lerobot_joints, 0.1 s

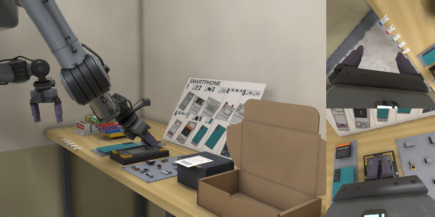R joints 20 29 -67 91 23 -53 -127, 522 -131 869, 71 -2 -70, -3 -100 -1, 13. L joints -32 1 1 131 -12 -92 -131, 274 243 928, 12 3 -99, 59 -81 5, 94. Torso joints 571. Base. Camera -178 -1126 1180, 60 79 -15, 80 -60 0
{"right_j1.pos": 19.7, "right_j2.pos": 29.4, "right_j3.pos": -66.8, "right_j4.pos": 90.7, "right_j5.pos": 22.9, "right_j6.pos": -53.2, "right_j7.pos": -127.5, "right_grip.pos": 14, "left_j1.pos": -31.9, "left_j2.pos": 1.2, "left_j3.pos": 0.8, "left_j4.pos": 131.0, "left_j5.pos": -12.1, "left_j6.pos": -92.1, "left_j7.pos": -131.5, "left_grip.pos": 100, "t1.pos": 571.1, "forward.pos": 0.0, "left.pos": 0.0, "turn_left.pos": 0.0}

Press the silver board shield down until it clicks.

{"right_j1.pos": 19.4, "right_j2.pos": 29.0, "right_j3.pos": -67.3, "right_j4.pos": 89.7, "right_j5.pos": 23.0, "right_j6.pos": -52.9, "right_j7.pos": -127.3, "right_grip.pos": 14, "left_j1.pos": -32.1, "left_j2.pos": 1.3, "left_j3.pos": 0.8, "left_j4.pos": 131.2, "left_j5.pos": -12.1, "left_j6.pos": -92.1, "left_j7.pos": -131.4, "left_grip.pos": 100, "t1.pos": 570.6, "forward.pos": 0.0, "left.pos": 0.1, "turn_left.pos": 0.0}
